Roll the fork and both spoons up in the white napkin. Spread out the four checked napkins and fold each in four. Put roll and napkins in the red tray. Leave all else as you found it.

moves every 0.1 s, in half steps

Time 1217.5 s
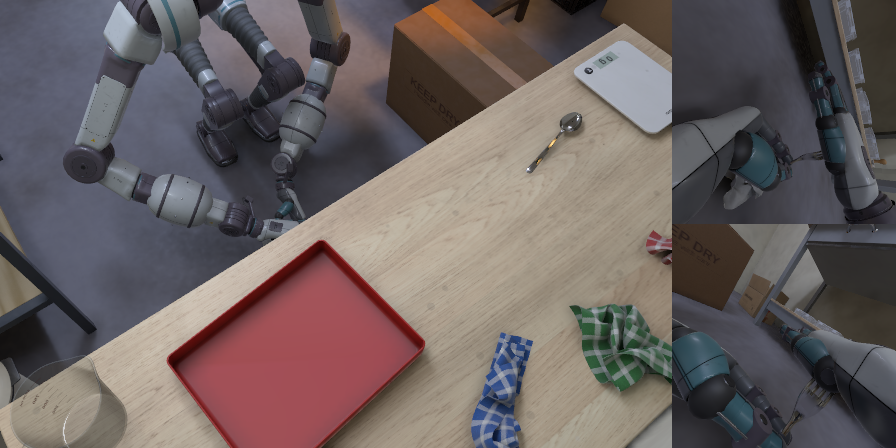C561 R469923470544589492588455486036t574627592i537677619m507690626e322836493 L448922478451503413426446540000t522452652i531435654m506434653e490860631

hold
hold
hold
Rt499501500
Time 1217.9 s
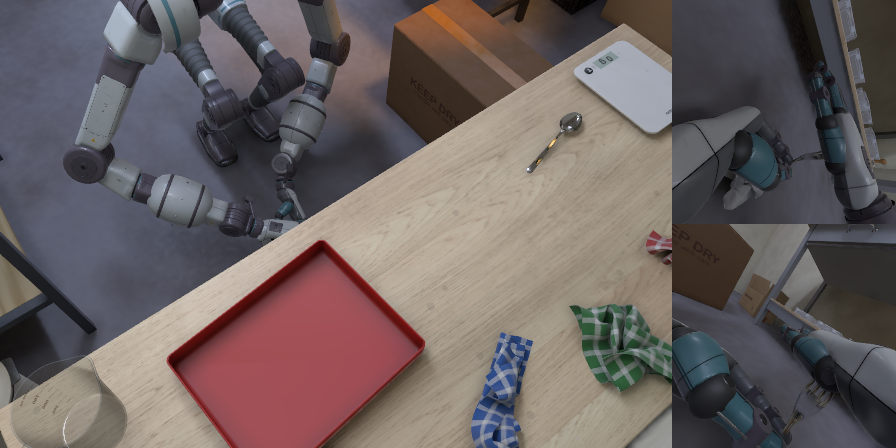C561 R469924470544589492588455486036t574627592i537677619m507690626e322836493 L448922478451503413426446540000t522452652i531435654m506434653e490860631

hold
Rt499500499 Lt505471487i498525487m501507496
Rt496502500i500499502
Rt496502500
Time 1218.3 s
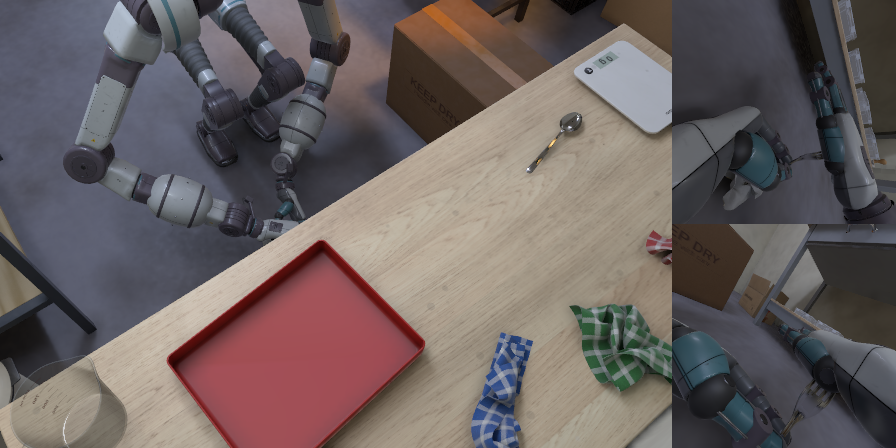C561 R469923470544589492588455486036t575627592i537677620m507690626e322836493 L448922478451503413426446540000t521452652i529435654m507434653e490860631

Rt495502500i500500501
Ri500501499
Rt497501499
hold
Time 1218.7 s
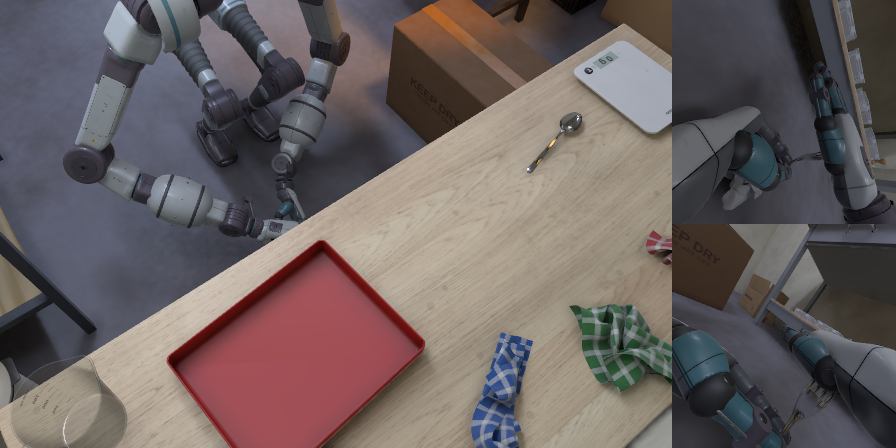C561 R469924469544589492588455486034t570629591i537677620m507690626e322836493 L448922478451503413426446540000t521452652i529435654m507434653e490860631

Rt497501500
Rt499500500
Rt500500501
hold
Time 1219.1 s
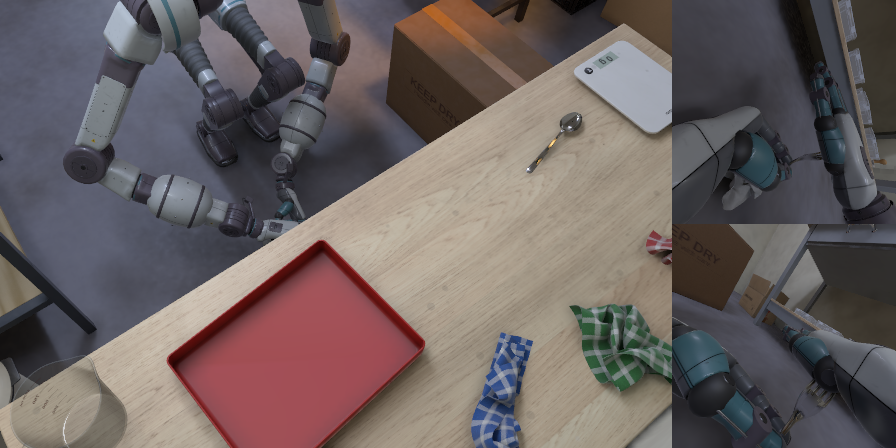C561 R469924469545589492588455486034t570629592i537677619m507690626e322836493 L448922478451503413426446540000t521452652i529435654m507434653e490860631

Lt506471487i499524487m500506497
Rt501500500
hold
Rt500499500
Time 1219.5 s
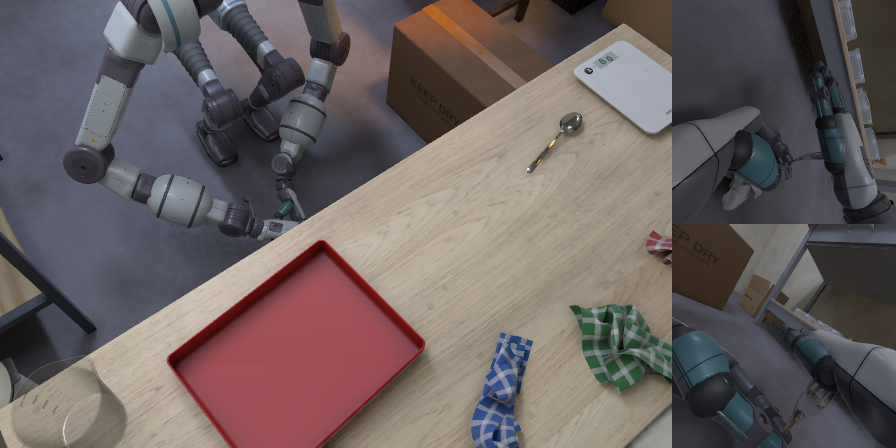C561 R469924469544589492588455486035t572628592i537677619m507690626e322836493 L448922478451503413426446540000t522452652i531435654m507434653e490860631

Rt501499500
Rt500499500
Rt499500500
Rt499500500
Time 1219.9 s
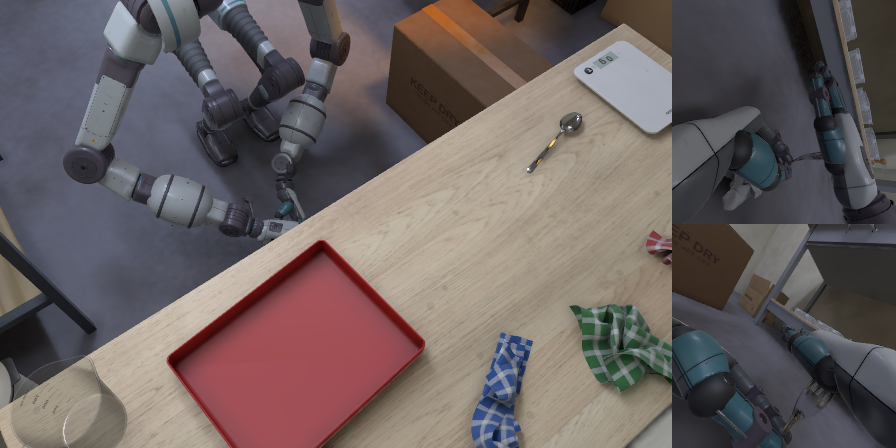C561 R469924470544589492588455486036t571628592i537677619m507690626e322836493 L448922478451503413426446540000t521452652i531435654m507434653e490860631

Rt499501500
Rt501500500
Lt506471487i498525487
Rt499501500
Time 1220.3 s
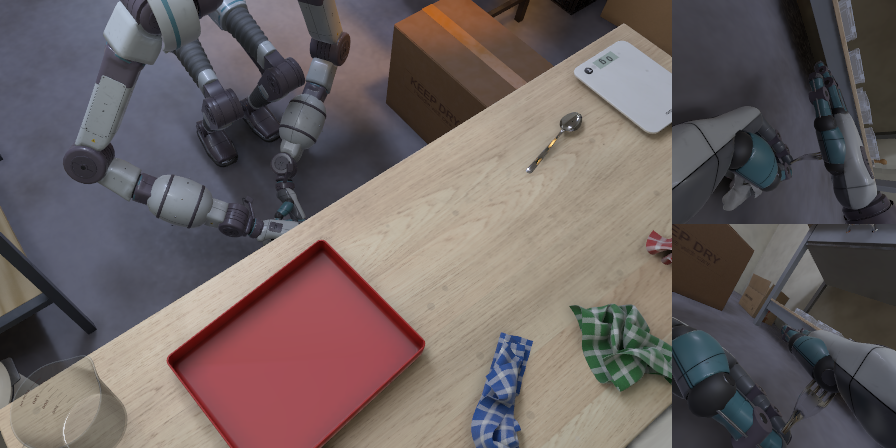C561 R469924470545589492588455486035t572628592i537677619m507690626e322836493 L448922478451503413426446540000t521452652i530435654m507434653e490860631

hold
Rt501500500
hold
Rt502499500
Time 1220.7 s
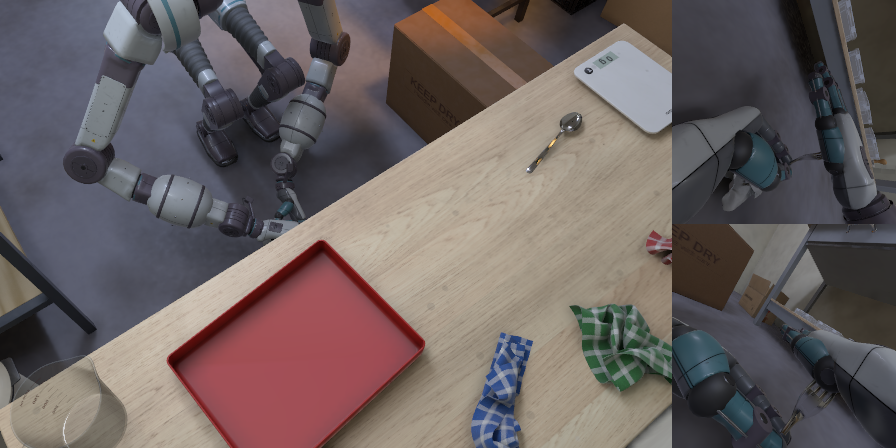C561 R469924470544589492588455486036t574628592i537677619m507690626e322836493 L448922478451503413426446540000t521452652i529435654m507434653e490860631

Rt499500500
Rt499500500
hold
R498512504t499500500
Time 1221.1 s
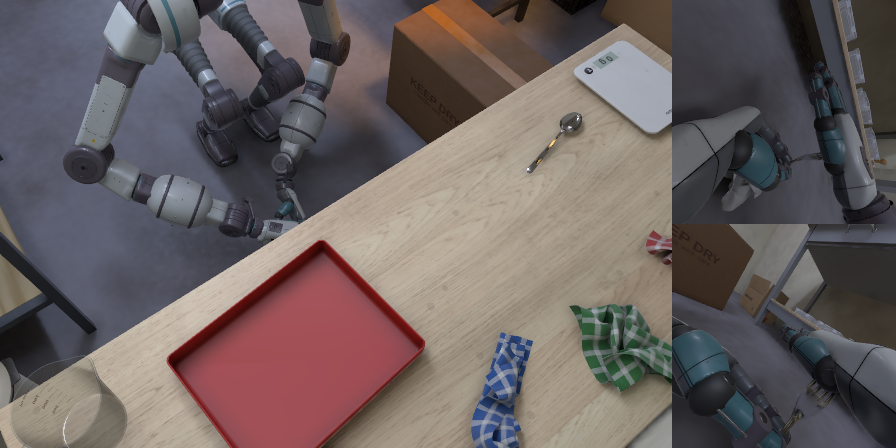C561 R469924470545589492588455486036t573628592i537677619m507690626e322836493 L448922478451503413426446540000t521452652i529435654m507434653e490860631

Rt498501500
hold
Rt498501500
Rt500500501
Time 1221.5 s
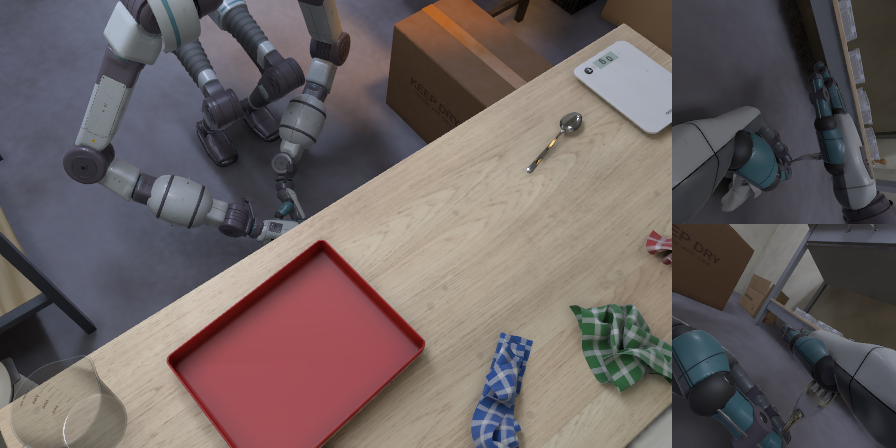C561 R469924470544589493588455486035t571629592i537677619m507690626e322836493 L448922478451503413426446540000t521452652i529435654m507434653e490860631

hold
hold
Rt501500499
Rt501500499 Lt508471488m500506498
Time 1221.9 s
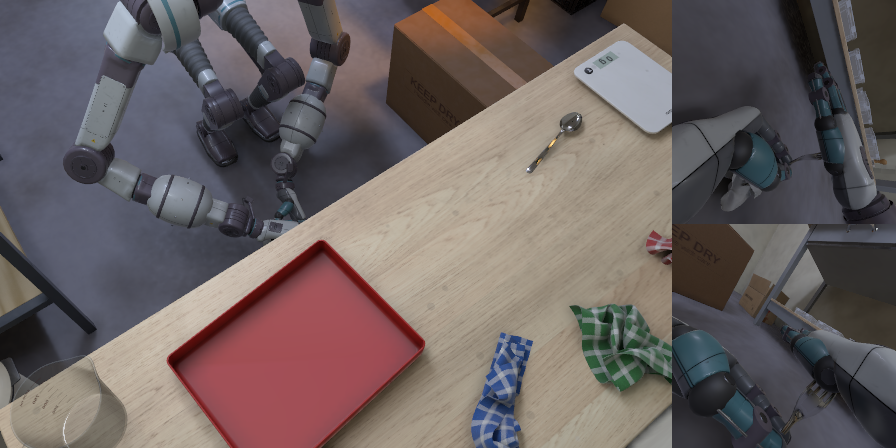C561 R469924470545589492588455486035t573628592i537677619m507690626e322836493 L448922478451502413426446540000t521452652i529435654m507434653e490860631

Rt500500499
R498514502
R498514502 L500498498
R498514504t499501500 L500500498
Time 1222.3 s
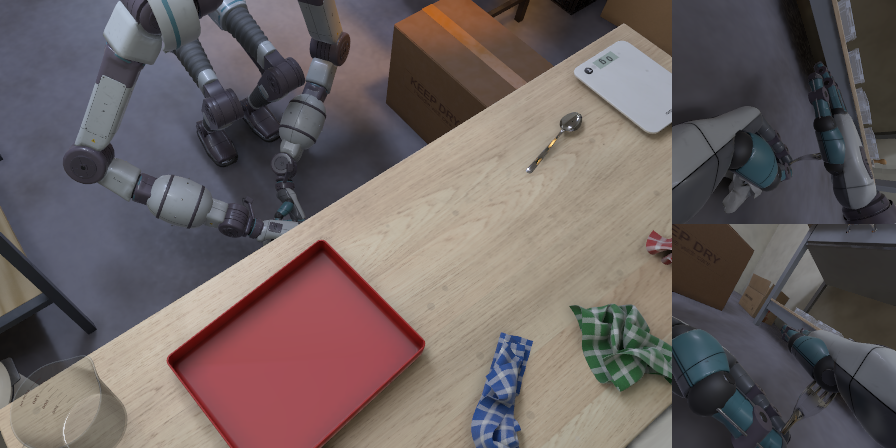C561 R469924469544589492588455486035t573628591i537677619m507690626e322836492 L448922478451503413426446540000t521452653i529435654m506434654e490860631

R500518504
R500516504
Rt499500500 L500500500
Rt500499500
